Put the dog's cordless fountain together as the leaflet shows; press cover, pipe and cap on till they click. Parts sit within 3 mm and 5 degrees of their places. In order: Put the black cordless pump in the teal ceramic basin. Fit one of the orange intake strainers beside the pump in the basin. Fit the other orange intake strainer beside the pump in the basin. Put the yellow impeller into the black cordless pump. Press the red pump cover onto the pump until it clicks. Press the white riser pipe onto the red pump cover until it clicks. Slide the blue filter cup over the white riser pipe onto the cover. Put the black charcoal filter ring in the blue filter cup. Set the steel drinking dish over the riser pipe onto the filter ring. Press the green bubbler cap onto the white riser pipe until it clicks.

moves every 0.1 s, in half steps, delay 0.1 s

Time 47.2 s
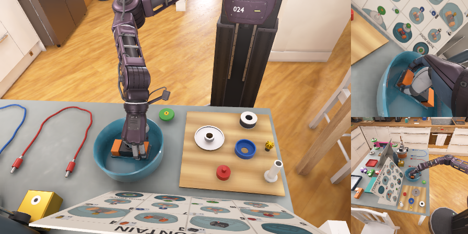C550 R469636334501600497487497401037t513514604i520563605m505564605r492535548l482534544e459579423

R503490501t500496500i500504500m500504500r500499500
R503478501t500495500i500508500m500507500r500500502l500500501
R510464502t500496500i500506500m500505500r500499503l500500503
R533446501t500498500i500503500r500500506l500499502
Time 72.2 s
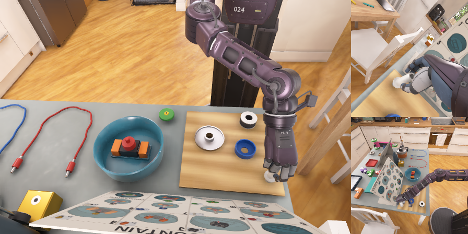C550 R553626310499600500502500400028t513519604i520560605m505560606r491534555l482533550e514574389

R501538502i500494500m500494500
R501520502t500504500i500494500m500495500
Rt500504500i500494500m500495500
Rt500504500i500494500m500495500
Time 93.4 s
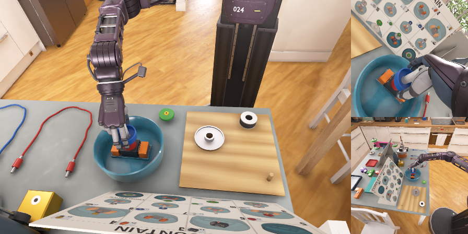C550 R459619335501600499502499400065t512500604i520578605m505578605r492534552l482533548e457571425

R525430509l500500502
R555432516t501503500i499499500m500499500r500499502
R586462524t501509501i499496501m500496500r500499500l501500500
R608494530t500503500i500499500m500498500r500500501l501500500
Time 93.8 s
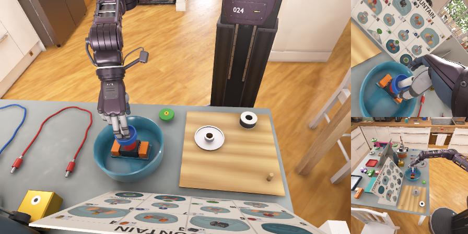C550 R463607336501600499502499400064t512501604i520578605m505578605r492534555l482533550e456564427

R613514530t500509500i500495500m500495500r500500499l500500499
R613520530t500501500i500501500m500498500r500500501l500500501
R616524531t500496500i500501500m500501500
R616524531m500502500
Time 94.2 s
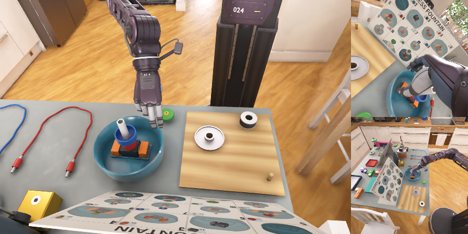C550 R485608342501600499502499400052t513509605i520574606m505574605r492534555l482533549e456564427

R616524533e521502467
R614524532501500502500e528502458
R614524532
R616524531
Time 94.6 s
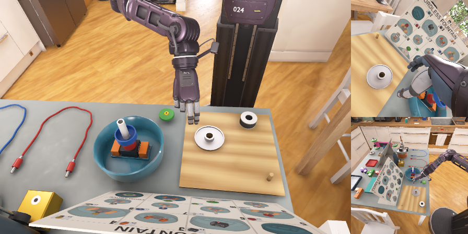C550 R507613348500600499502499400060t512503605i520576606m505575605r492534556l482533550e460565421

R615522529
R616522531e558492438
R616526531
R606532529
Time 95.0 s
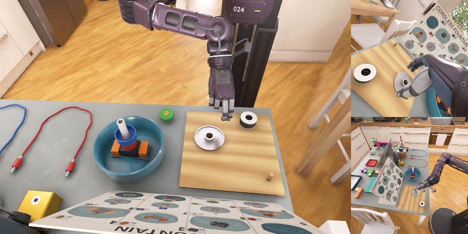C550 R530618354500600499502499400060t513503605i520576606m505575605r492534556l482533550e469567409

R593546525
R567552519
R535550511
R511536504
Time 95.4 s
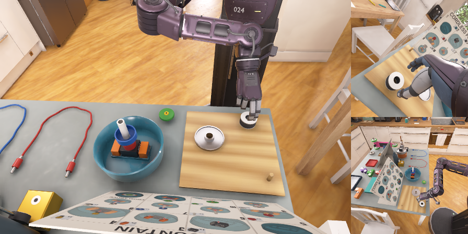C550 R548626359500600500502500400060t513503605i520576606m505575605r492534556l482533550e482572400

R503518501500498500500
hold
hold
hold
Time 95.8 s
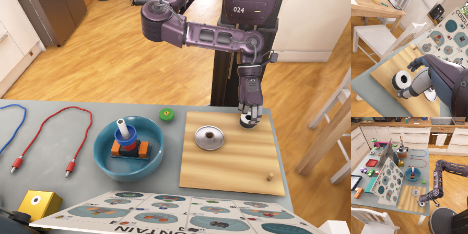C550 R549631359500600500503500400060t513503605i520576606m505575605r492534556l482533550e483576399

hold
R501500502
hold
R501500502
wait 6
R504508498501502502500
R505518496t500503500i500497500m500495500e508498494
R505524496e512496493
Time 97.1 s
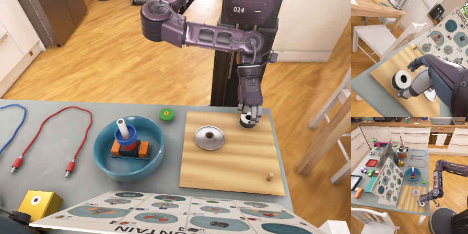C550 R549632359500600500502500400060t513503605i520576606m505575605r492534556l482533550e483576400

R502522499t500503500m500495500e507492495
R503514501t500503500i500497500m500495500
Rt500503500m500495500
R503500501t500503500i500497500m500495500
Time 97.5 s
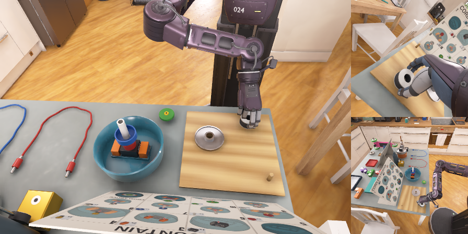C550 R549636358499600500502500400052t513506605i520573606m505570605r492534556l482533550e485575398

Rt500503500i500497500m500495500
Rt500499500i500497500m501500500
Ri500496500m500501500
Ri500495500
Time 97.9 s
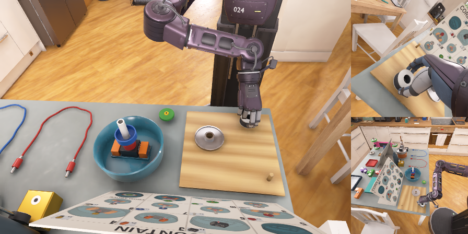C550 R549636358500600500502500400047t513507605i520569606m505566606r492534556l482533550e485575398

Ri500495500
Ri500494500
Rt500504500i500497499m500497499
Rt501513499i500495499m500494498r500500498l500500498
